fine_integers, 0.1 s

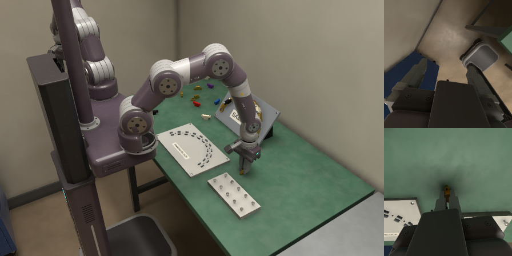R 427 -326 872, 0 0 -100, 16 -99 0, 10. L 14 607 999, 0 0 -100, 45 -89 0, 94. Base. Camera -244 -1032 1753, 42 69 -59, 86 -52 1
42739,-32552,87209,-31293,-2455,-10,1048,1411,60657,99854,30530,7256,-21,9400,0,0,0

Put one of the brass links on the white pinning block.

42744,-32574,87764,-31297,-2453,-10,0,1430,60646,99860,30526,7255,-18,9400,5,3,-3
